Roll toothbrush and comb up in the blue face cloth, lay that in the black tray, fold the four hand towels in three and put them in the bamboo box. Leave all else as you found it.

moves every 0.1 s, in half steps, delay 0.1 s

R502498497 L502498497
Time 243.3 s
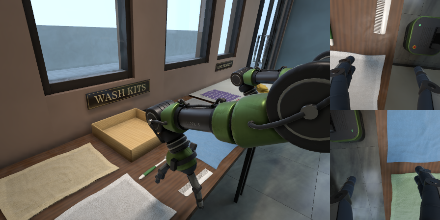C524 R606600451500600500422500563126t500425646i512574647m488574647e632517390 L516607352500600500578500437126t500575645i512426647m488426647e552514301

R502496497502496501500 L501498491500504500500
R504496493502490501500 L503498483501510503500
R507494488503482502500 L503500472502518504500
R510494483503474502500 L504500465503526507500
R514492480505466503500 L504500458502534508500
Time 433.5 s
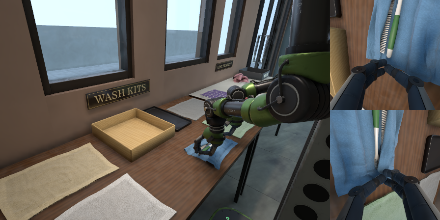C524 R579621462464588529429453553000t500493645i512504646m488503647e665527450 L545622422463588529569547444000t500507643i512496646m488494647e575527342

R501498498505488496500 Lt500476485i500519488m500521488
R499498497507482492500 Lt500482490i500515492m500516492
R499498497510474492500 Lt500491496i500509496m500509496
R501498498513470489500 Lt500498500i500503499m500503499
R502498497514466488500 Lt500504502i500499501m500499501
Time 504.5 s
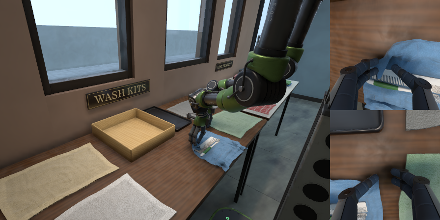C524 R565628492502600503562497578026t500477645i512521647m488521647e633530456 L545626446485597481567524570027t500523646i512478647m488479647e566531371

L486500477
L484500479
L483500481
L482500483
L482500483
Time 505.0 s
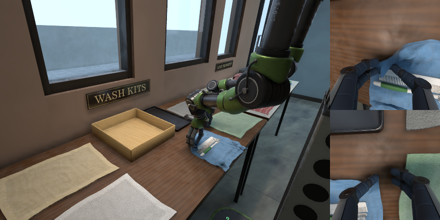C524 R565628492502600503562497578026t500478646i512521647m488521647e633530456 L541626442485597481568524570027t500523646i512478647m488479647e567531368

Rt500499500 L484500484
L481498484
L480498486
Rt500499500 L478498487
L477500488
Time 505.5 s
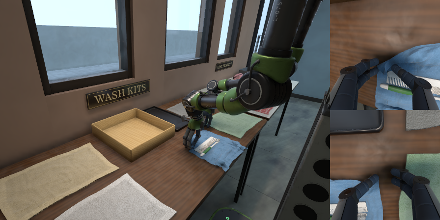C524 R565628492502600503562497578026t500478646i512521647m488521647e633530456 L537626439485597481568524570027t500523646i512478647m488479647e568531367

L476500490
Rt500499500 L475500492
L472500493
L472500493
L471500494
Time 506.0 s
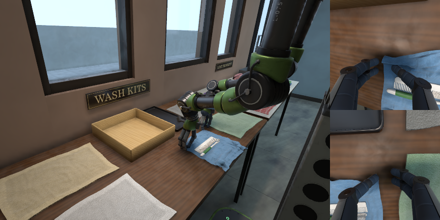C524 R565628492502600503562497578026t500477645i512521647m488521647e633530456 L531626437485597481568524570027t500523646i512478647m488479647e567531368

L472500497
L470500499
L470498499
L472498500
L475498499
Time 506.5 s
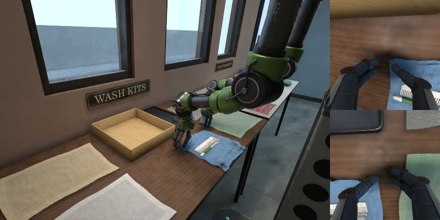C524 R565628492502600503562497578026t500477645i512521647m488521647e633530456 L524626436485597481567524570027t500523646i512478647m488479647e565531370

L477500500
L479500499
L484500500
L491500499
hold
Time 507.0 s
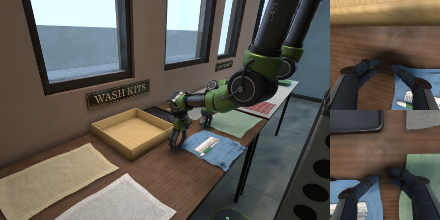C524 R565628492502600503562497578026t500477645i512521647m488521647e633530456 L520626436485597481568524570027t500523646i512478647m488479647e563530373

hold
hold
R501496498t500497500i500502500m500503500 L502494501503500499500t500502500i500498500m500498500
R499492497 L502490501503502499500
R499486497500498500500t500497500i500502500 L503488502504502498500m500498500
R498482496t500499500m500501500 L504486500505504496500
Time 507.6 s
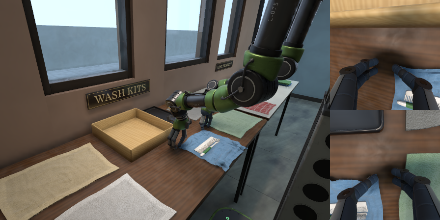C524 R565627492502600503562497578031t500475645i512522647m488523647e634530455 L519625437485597482568523570030t500524646i512477647m488477647e563530372

R496482495499496502500t500501500 L507484504508504495500
R493482491497494501500t500501500 L510486506509506493500
R490484485497490501500 L515488514510508492500
R484488479497484501500 L518492520512510488500
R481492473499480502500 L522496525513512487500
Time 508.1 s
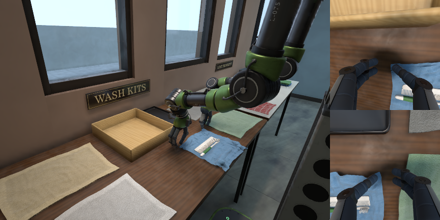C524 R563624490502600502558498581031t500475645i512523647m488524647e634530455 L521623439489599488572516568031t500525646i512477647m488477647e564530371

R479496469499476502500 L526498527514514488500
R481498470499478502500 L526500527513514489500
R482498471497480501500 L523500523511512490500
R485498475497484501500 L521500519510510492500
R486496480499488502500 L516500516507508492500
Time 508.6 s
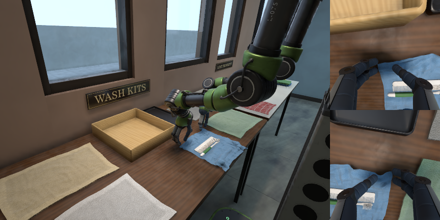C524 R558623483501600501544499590031t500475645i512523647m488524647e631530456 L527623445498600498579503561031t500525646i512476647m488477647e562530373

R491498488 L512500512
hold
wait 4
R503498499
R504498498
hold
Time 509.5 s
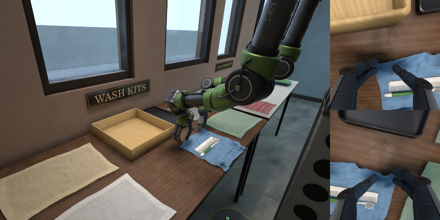C524 R557623482500600500541500591031t500475645i512523647m488524647e631530456 L528623447500600500581500559031t500525646i512476647m488477647e562530374

hold
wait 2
L501498498
Re500506500 Le502506497
R500498500
Re504518498 Le506520494
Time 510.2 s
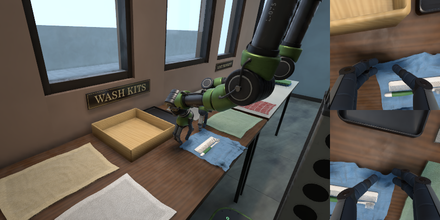C524 R557623482500600500541500591031t500475645i512523647m488524647e631530456 L528623447500600500581500559031t500525646i512476647m488477647e562530374

Re508524495 Le508524491
Re510532494 L501498498e509532489
R501496498e510534494 Le509534489
Re510538494 Le509538489
Re510540494 Le509542489
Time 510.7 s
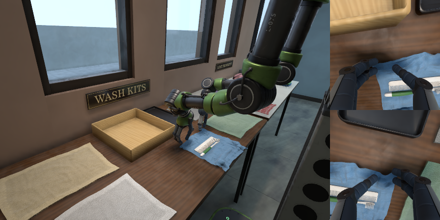C524 R557623482500600501541500591031t500475645i512523647m488524647e633536455 L528623447500600500581500559031t500525646i512476647m488477647e563536372

Re510544494 Le509544489
Re510548494 Le509548489
Re509550493 Le508550491
Re508552495 Le508552491
Re508552495 Le507552492
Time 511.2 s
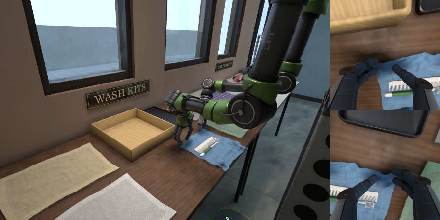C524 R557623482500600501541500591031t500475645i512523647m488524647e636546453 L528623447500600500581500559031t500525646i512476647m488477647e565546370

Re505552496 Le506552494
Re504552498 Le504552493
Re504552498 Le503552495
Re503552499 Le502552497
Re500552500 Le501552498
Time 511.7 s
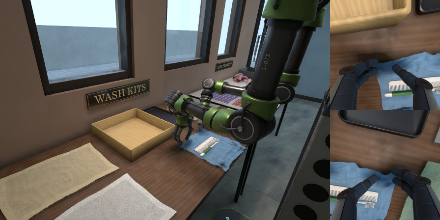C524 R557623482500600501541500591031t500475645i512523647m488524647e638557452 L528623447500600500581500559031t500525646i512476647m488477647e567557368

Re500552500 Le501552498
Re499552502 Le500552500
Re497552501 Le499552502
Re496552502 Le499552502
R503500499e495550504 Le498550503
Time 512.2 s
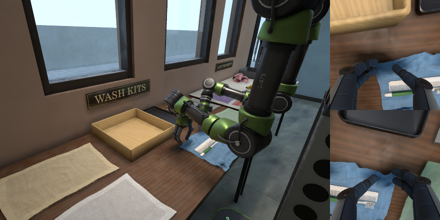C524 R557623482500600500541500591031t500475645i512523647m488524647e638568452 L528623447500600500581500559031t500525646i512476647m488477647e567568368

Re495542504 Le498542503
Re493536503 Le498536503
R501500498e493528503 Le498528503
Re493524503 Le498524503
L500502500
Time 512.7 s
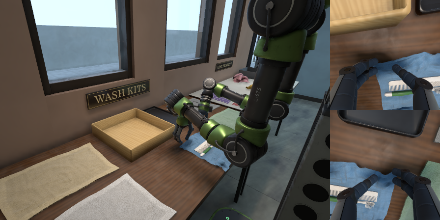C524 R557623482500600501541500591031t500475645i512523647m488524647e637579452 L528623447500600500581500559031t500525646i512476647m488477647e566579368

Re496514502 Le499514502
hold
L503500499
hold
hold
L501500498
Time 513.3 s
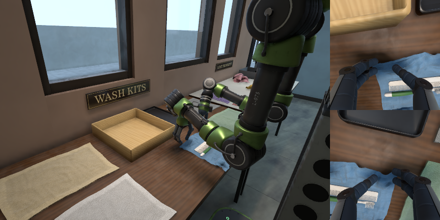C524 R557623482500600500541500591031t500475645i512523647m488524647e637580452 L528623447500600500581500559031t500525646i512476647m488477647e566580369

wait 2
R501506498 L502506497
R503510499 L504510498
R504514498498498499500 L505514496
R504514498 L505514496
R502512497 L504514498
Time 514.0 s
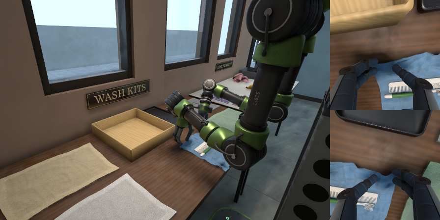C524 R558625481500600500540500591031t500475645i512523647m488524647e637580452 L529625446500600500581500559031t500525646i512476647m488477647e567580368

R501512498 L503512499
R501512498 L501510498
R503510499 L501510498
R503506499
hold
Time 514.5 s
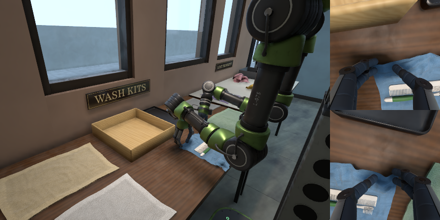C524 R558627481500600500540500592031t500475645i512523647m488524647e637580452 L529627446500600500581500559031t500525646i512476647m488477647e567580368

R501500498
hold
L501500498
R501500498
R501502498 L501502498
hold
R501504498 L501504498
R501504498 L501504498
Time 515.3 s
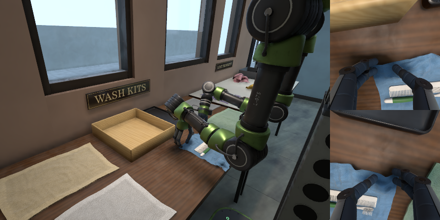C524 R558628481500600500540500592031t500475645i512523647m488524647e638580452 L529628446500600500581500559031t500525646i512476647m488477647e567580368

R501506498 L501506498
hold
hold
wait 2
R501502498t500504500i500495500m500495500 L502504501t500495500i500506500m500505500
R499502497 L503504502
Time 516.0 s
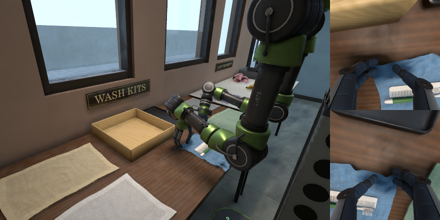C524 R558628481500600500540500592031t500476645i512523647m488524646e637580452 L529628446500600500581500559031t500525645i512476647m488477646e567580368

R496502495t500504500i500495500 L504502505t500495500i500506500
R496504495t500504500i500494500m500496500 L504502505t500495500i500506499m500504500
R494502494t500504501i500495500m500496501 L503504507t500495500i500506499m500504500
R494502494t500504501i500495500 L503504507t500496500i500506500m500504500
R494504494t500504501i500494500m500496501 L503504507t500496500m500504500
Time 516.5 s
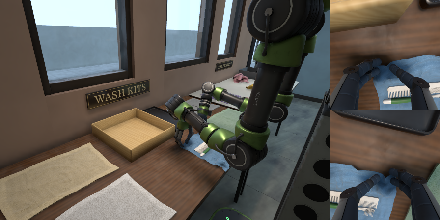C524 R557628480500600500540500592018t500481645i512516647m488518646e637580452 L530628447500600500581500559017t500518645i512485646m488483646e567580368

R494504494t500505500i500494500m500495500 L505502508t500496500i500504500m500504500
R494504494t500505500i500494500m500495500 L505504508t500496501i500505500m500504501
R494504494t500505500i500494500m500495500 L505504508t500496501i500505500m500504501
R495502497t500505500i500494500m500495500 L503504507t500496501i500505500m500504501
Rt500505500i500494499m500495500 Lt500496500i500505500m500505500
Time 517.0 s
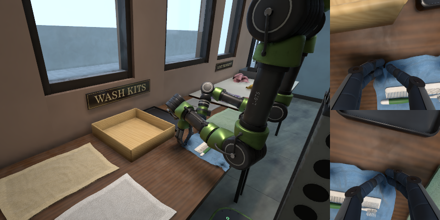C524 R555628479500600500540500592002t500489645i512507647m488511646e636580453 L530628449500600500581500559003t500510645i512492647m488489647e566580369

Rt500505500i500494499m500495500 Lt500495500i500505500m500505500
R500504500t500505500i500495500m500495500 L500504500t500495500i500505500m500505500
Rt500500499m500495500 Lt500501500i500505500m500505500
R502504501m500495500 L499504497t500501500m500506500
R502504501t500500499m500494499 Lm500506499
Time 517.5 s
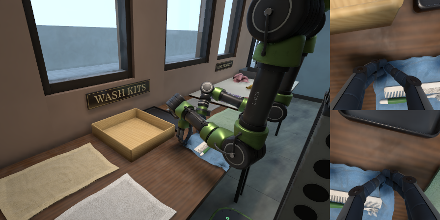C524 R555628479500600499540500592000t500492646i512502647m488506647e636580453 L531628450500600500581499559000t500508646i512497647m488493647e566580369

Rt500512495i500491495m500492496 Lt500493497i500505497m500505498
R501502498t500523489i500484491m500486492 Lt500481491i500513493m500512493
Rt500530482i500478486m500479487 Lt500472483i500520487m500519488
Lt500471482i500521487m500522487
Rm500479488
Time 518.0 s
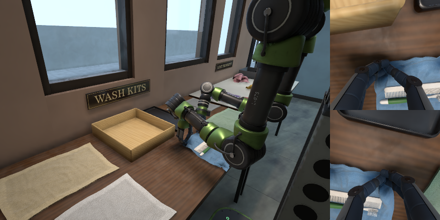C524 R555628479500600500540500592000t500494645i512498646m488504646e636580453 L530628450500600500581500559000t500507645i512502646m488495646e566580369

Ri500481488 Li500518489
hold
R502500501 L500500500
R500498500
R499496502 L499498502
R496496502502500501500 L497496501499500502500
R495494504 L496494502
R495494504 L495494504
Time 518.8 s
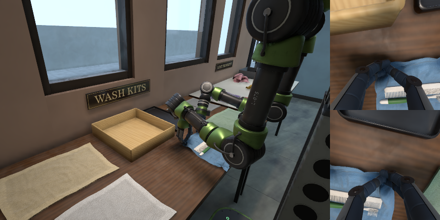C524 R555628479500600500540500592000t500495644i512497645m488504646e636580453 L530628450500600500581500559000t500506644i512503645m488495646e566580369

R494494506502502501500 L494494506502500501500
R493496508503502502500 L491496507
R490498508 L489498507502500504500
R490498508502500504500 L489498507502500504500
R490498508502500504500 L489498507502500504500
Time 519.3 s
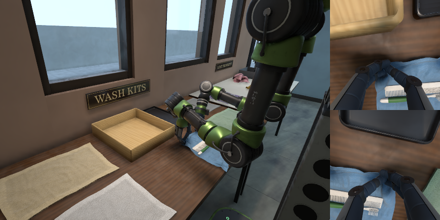C524 R553627481499600501541499591000t500495644i512497645m488504646e635580453 L528627451499600501581500559000t500506644i512503645m488495646e565580371

R490498508502500504500 L490498508502500504500
R490498508 L490498508502500504500
R491498507503500502500 L491498507502500504500
R494496506504498505500 L493496503504500505500
R496494502506498506500 L497494501505502508500
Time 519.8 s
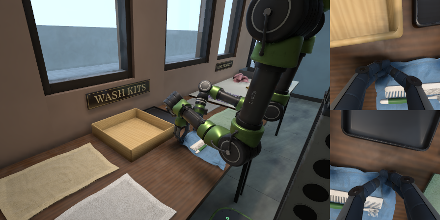C524 R550627483497600503541498591000t500495644i512497645m488504646e633580454 L526627454496600503581502559000t500506644i512503645m488495646e564580372

R501492498508496510500 L501492498507504509500
R505490496510494511500 L505490496509506512500
R507488492512494512500 L506488494509506512500
R510490492512494512500 L508488491510506515500
R510488492513494513500 L508490491510506515500
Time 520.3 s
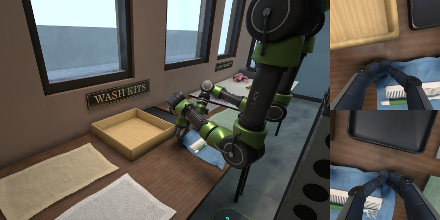C524 R550625483489599510538495592000t500495644i512497645m488504646e638580452 L526625453489599508582505556000t500506644i512503645m488495646e567580368

R510490492512494514500 L508490491510506515500
R507488492511492513500 L510488492510508515500
R509488493512494512500 L510488492510508515500
R509488493512494512500 L508488491508506514500
R510490492512494512500 L508490491509506512500
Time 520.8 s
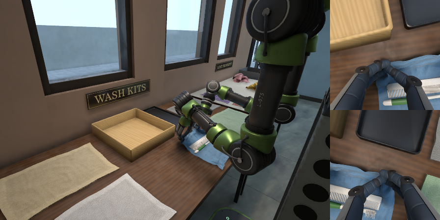C524 R551623482480597517534491594000t500495644i512497645m488504646e644580449 L527623452479596516584510553000t500506644i512503645m488495646e571580362

R511490490513494513500 L510490492511506513500
R511490490513494513500 L511490490510506515500
R512490488513494513500 L512490488509506517500
R512492488513494513500 L512492488510504518500
R514494488513496513500 L513494487511504516500
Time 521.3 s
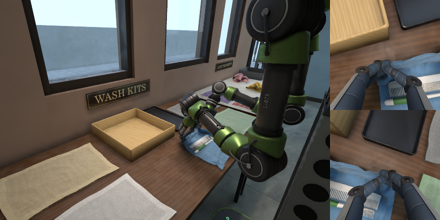C524 R553620480470592525531485594000t500495644i512497645m488504646e651579445 L529621450470592524585515550000t500506644i512503645m488495646e575579355

R514494488515496514500 L513494487511504516500
R514494488515496514500 L514494485509504517500
R515494486515496514500 L514492488510504518500
R514494488515496514500 L514494488510504518500
R514494488514496515500 L513494487510506518500
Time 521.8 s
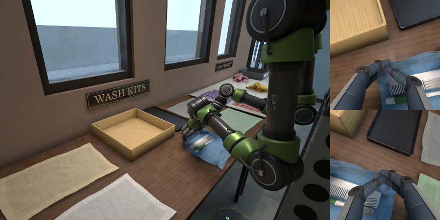C524 R556619477460585534530477593000t500495644i512497645m488504646e664576441 L531619448458585532584523549000t500506644i512503645m488495646e579577344

R514494488514494515500 L514494485509506517500
R514494488513494513500 L513494487510504515500
R514494488513496513500 L514494488510504515500
R514494488513496513500 L513496487511504516500
R516498484515498514500 L513498487510504518500
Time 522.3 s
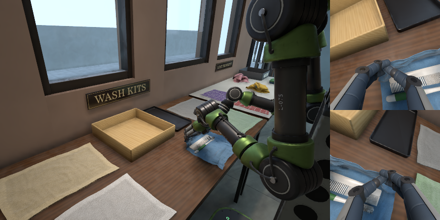C524 R558618475451577540529471591000t500495644i512497645m488504646e672573439 L534618446450577539583529548000t500506644i512503645m488495646e581574336

R518500485513498513500 L514500485511502516500
R519502483512498514500 L515502486511500516500
R519502483512500514500 L515502486512500514500
R520504482512500514500 L515504486511500513500
R520506482512500514500 L514506485511500513500
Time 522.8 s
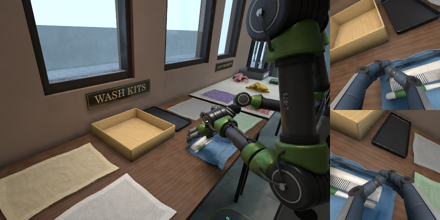C524 R562617472443567547531465588000t500495644i512497645m488504646e682569440 L537618443442567546580535549000t500505644i512503645m488495646e580570326

R520506482512500514500 L513506487511500516500
R520506482511500516500 L514506485512500514500
R520506482511500513500 L514506485512500514500
R519506483511500513500 L514506485512500514500
R518506485511500513500 L513506487510500515500
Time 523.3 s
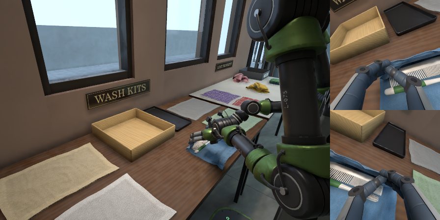C524 R566619468435555553536461585000t500495644i512497645m488504646e693563450 L540619440435555552575539553000t500505644i512503645m488495646e574566317

R518506485511500513500 L513508487511500513500
R517508487511500513500 L512508488511500513500
R515508486511500513500 L513510487509500512500
R514510488509500512500 L513512487509500512500
R513508487509500512500 L512512488510500511500
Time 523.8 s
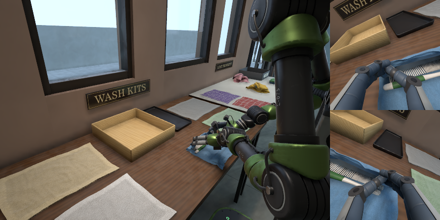C524 R570620465431545557539458582000t500495644i512497645m488504646e696560461 L542620437430545556571542556000t500505644i512503645m488495646e566564313

R512510488508500510500 L511512490508500510500
R509508489508500510500 L510510492508500510500
R507506492507500509500 L508508491507500509500
R506504494505500508500t500525484 L507506492
R505502496 L503504495502500504500
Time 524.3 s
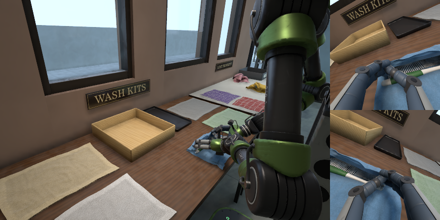C524 R572622462427536559542456579000t500495644i512497645m488504646e692560475 L545622435427536558568544558000t500505644i512503645m488495646e557563314

hold
L501500498
hold
hold
hold
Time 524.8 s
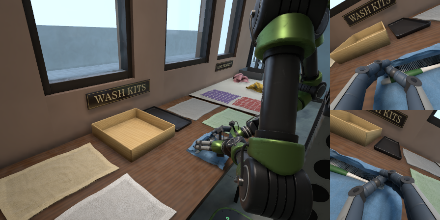C524 R572622462427534559543456579000t500495644i512497645m488504646e691560478 L545623434427534559568544559000t500505644i512503645m488495646e554563314

hold
hold
R499500502
hold
hold
hold
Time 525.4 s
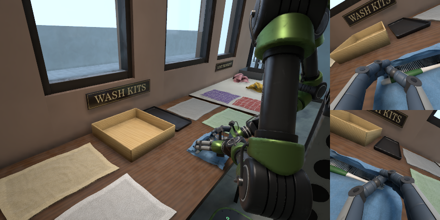C524 R572622462427534559543456579000t500495644i512497645m488504646e691560478 L545623434427534559568544559000t500505644i512503645m488495646e554563314

R504500498i500482489 L502500497
R506500494t500518489i500489492m500485491 L506500494t500481488i500511493m500516491
R509498493t500501497i500507499m500501497 L507498492t500499497i500493499m500500497
R509496493t500485501i500522501m500515500 L509496493t500514501i500478502m500486500
R511494493t500481502i500518501m500518500 L510494492t500518502m500483501
